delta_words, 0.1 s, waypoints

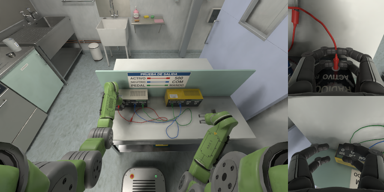R 426 647 324, 32 82 49, -94 32 8, 30, tips 18 -23 130, 18 23 130, -18 23 131, -18 -23 131. L -207 769 467, 1 100 1, -100 1 -2, 0, tips 18 6 128, 18 -4 129, -18 -11 127, -18 12 127. Base. Head 0 52. Camera 807, 0 79 61, 100 0 0

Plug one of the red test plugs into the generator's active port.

R down 1 close 1i500500500m500500500r500500500 L down 1 tipaway 0 open 28t500517502i500480501m500489503r500511503 B500500500 E499500
